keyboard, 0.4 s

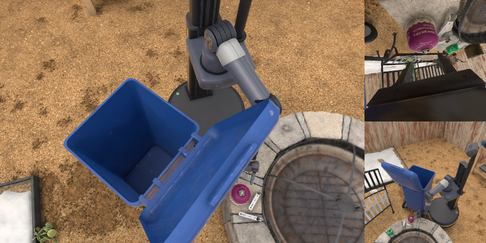R 293 1414 268, -15 63 -76, 98 0 -19, 66. Camera 1555, -3 91 40, 100 3 0

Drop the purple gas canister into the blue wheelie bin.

> a1 f16 s24 x6
